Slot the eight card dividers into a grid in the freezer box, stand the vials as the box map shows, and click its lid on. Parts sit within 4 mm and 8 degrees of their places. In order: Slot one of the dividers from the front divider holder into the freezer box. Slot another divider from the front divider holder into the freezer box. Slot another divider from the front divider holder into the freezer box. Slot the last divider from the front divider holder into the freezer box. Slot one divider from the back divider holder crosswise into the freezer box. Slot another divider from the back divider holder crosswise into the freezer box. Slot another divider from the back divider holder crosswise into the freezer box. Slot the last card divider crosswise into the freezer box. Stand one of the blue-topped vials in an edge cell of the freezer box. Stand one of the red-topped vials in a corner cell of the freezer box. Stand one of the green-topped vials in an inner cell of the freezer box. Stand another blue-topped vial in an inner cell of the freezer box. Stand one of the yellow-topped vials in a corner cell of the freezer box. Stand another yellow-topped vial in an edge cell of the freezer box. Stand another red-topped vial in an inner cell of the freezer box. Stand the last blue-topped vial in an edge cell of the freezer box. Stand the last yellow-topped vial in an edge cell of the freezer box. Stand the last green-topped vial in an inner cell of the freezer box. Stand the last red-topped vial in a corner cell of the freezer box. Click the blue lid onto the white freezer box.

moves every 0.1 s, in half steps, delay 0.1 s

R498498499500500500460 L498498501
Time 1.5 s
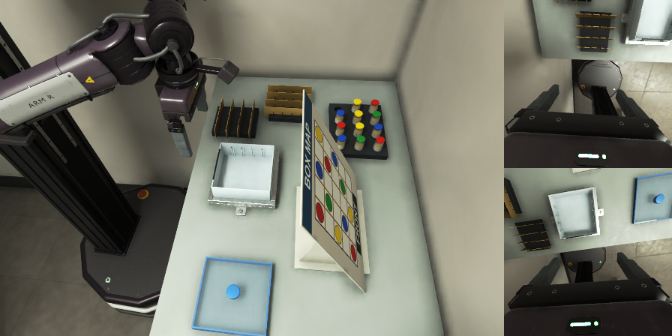C553 R468625366500600500484500401110e383590339 L452625427500600500483500401110e371580467

R492504492500500500460
R479510479500500500460 L498500499
R464520460
R451530443500500500460
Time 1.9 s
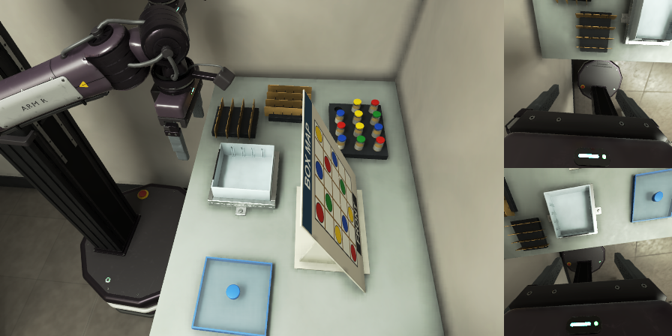C553 R465627363500600500484500401093e381590338 L452625427500600500484500401110e371580467

R442534433500500500460
R438536428
R438538428
R438538428500502500500
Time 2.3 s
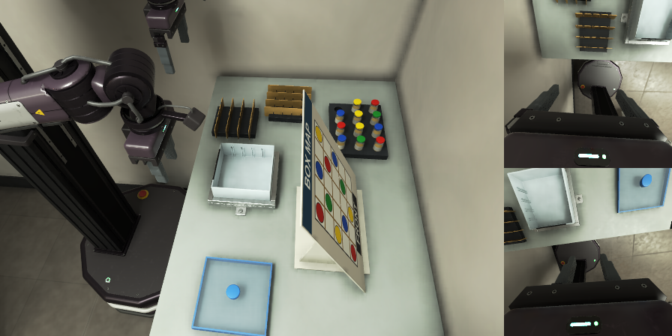C553 R452635348500600500484500401046e365587338 L451625427500600500483500401110e371580467

R442536433
R448532442
R463522456
R476514474
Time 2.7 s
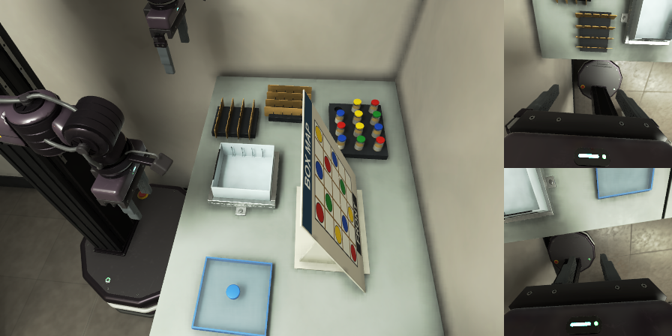C553 R441643334500600501483501401046e352581346 L451625427500600500483500401110e371580467

R488506487
R495502495
hold
hold
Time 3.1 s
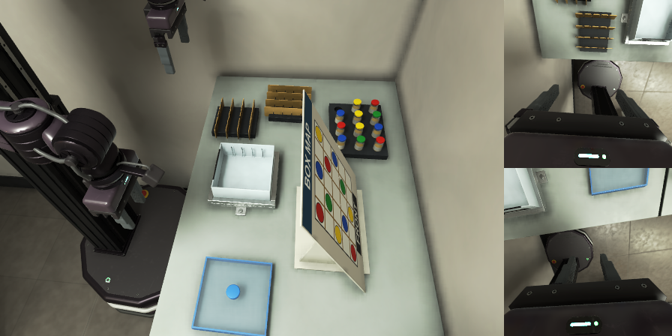C553 R439644331500600500483500401046e350580349 L452625427500600500483500401110e371580467

hold
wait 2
R499498502
hold
hold
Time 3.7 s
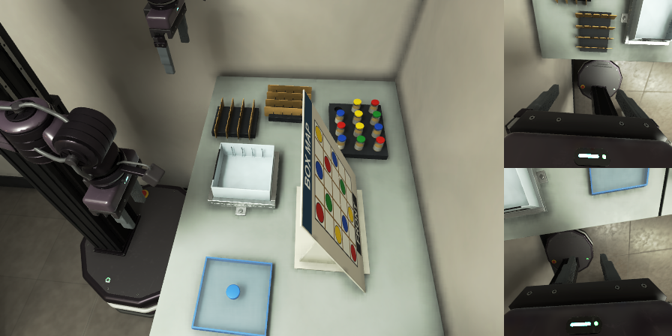C553 R439644331500600500483500401046e350580348 L452625427500600500483500401110e371580467

hold
B503498501
B512491503
B524483505
B534476507
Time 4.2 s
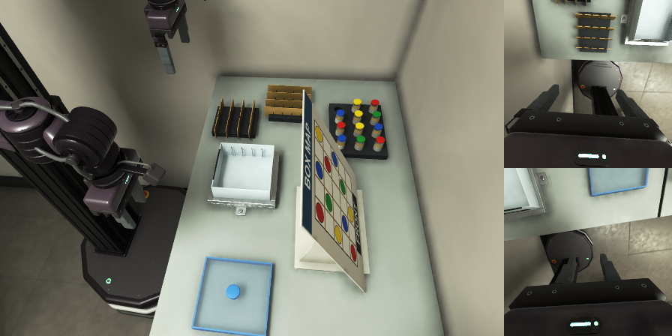C553 R440643331500600500483500401046e352580346 L452625426500600500484500401110e373580465

B542470508
B547466510
B548466510
B545468510
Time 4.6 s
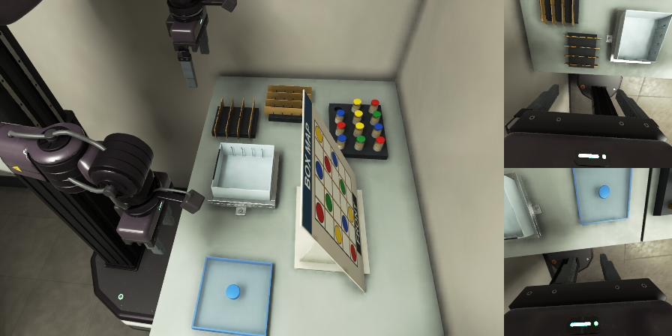C553 R458644316500600500486500401046e369580331 L468625412500600500486500401110e387580450

B540471509
B533476507
B523484505
B512492502
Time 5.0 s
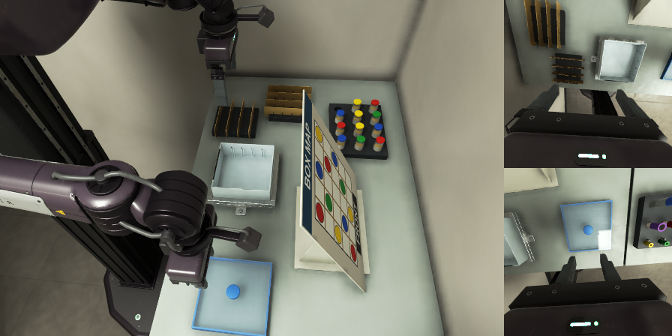C553 R476644302499600501488501401046e386580315 L484625398500600500489500401110e401580435

hold
L493498508
hold
hold
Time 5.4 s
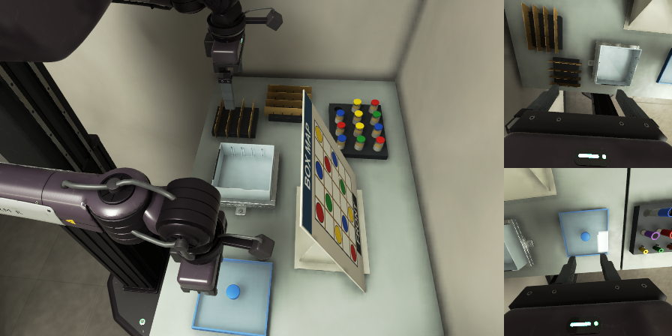C553 R478644301500600500489500401046e389580312 L485625397500600500489500401110e403579432

hold
hold
hold
hold
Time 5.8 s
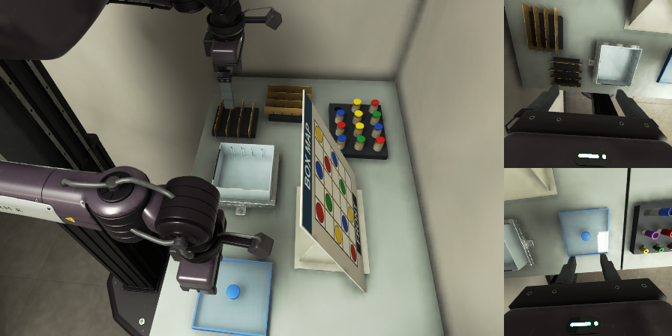C553 R479644300500600500489500401046e390580312 L486625397500600500489500401110e403580432

hold
L489516517500500500460
L484530530500500500460
L482532531500506500460
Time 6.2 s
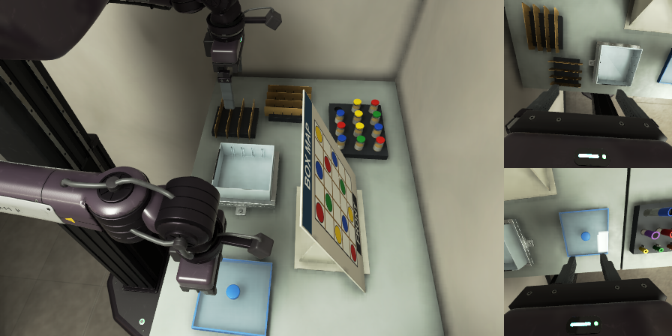C553 R479644300500600500489500401046e389580312 L485627398500600500489500401110e402579432

L483528526500512500500
L486522521500522500460
L489516517500532500460
L493514514500536498460
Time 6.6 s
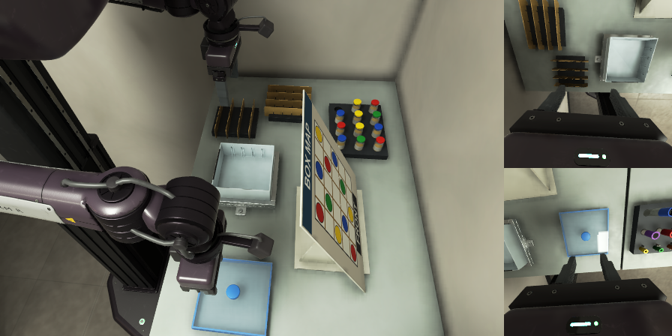C553 R479644300500600500489500401046e390580312 L482633404500600500480500402079e396576430

L491516516500536498460
L491516516500536500466
L491516516502536500500
L489518517502536500500
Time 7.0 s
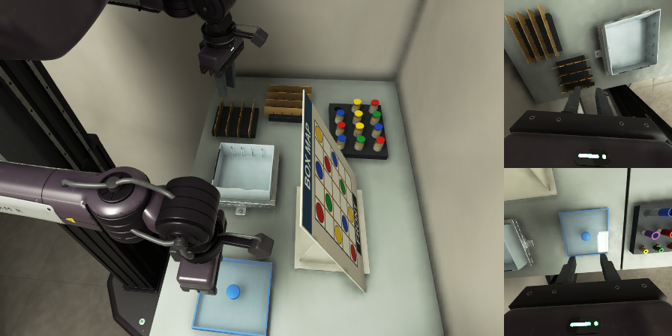C553 R479644300500600500489500401046e390580312 L481637407500600500453500412021e393574426

L489518517500536500500
L490518519500536500500
L490518519500536500500
L490518519500536500500
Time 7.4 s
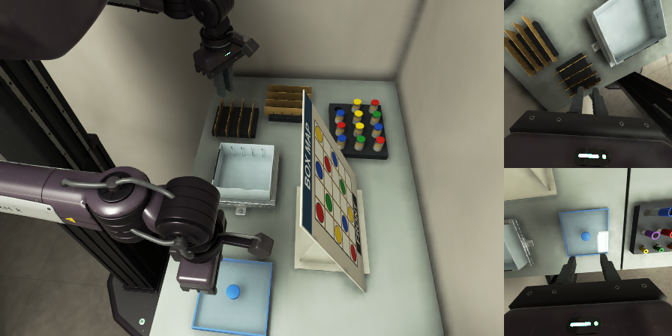C553 R479644300500600500489500401046e390580312 L479641411500600500431500428016e391573425

L488518519500536500500
L488520519500536500500
L488520519500536500500
L490520519500536498500
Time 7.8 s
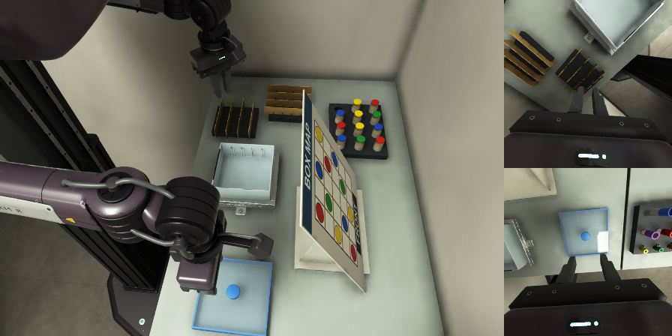C553 R479644300500600500489500401046e390580312 L476645415500600500413500450016e390572423

L490520519500536500500
L490520519500536500500
L490518521500536500500
L488520521500536500500
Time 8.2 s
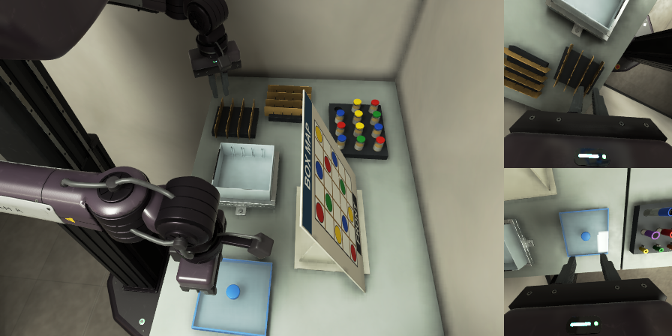C553 R479644300500600500489500401046e390580312 L474650419500600500403500476016e390572426

L490520519500534500500
L489522517500534500500
L493522514500534500500
L494526510500520500500
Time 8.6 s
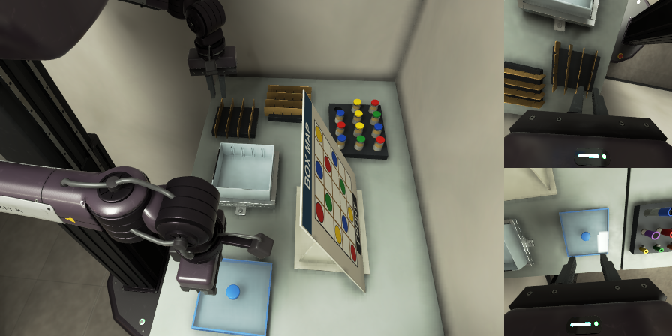C553 R479644300500600500489500401046e390580312 L472654423500600500400500503016e391571434

L495528505
L497520503
hold
hold
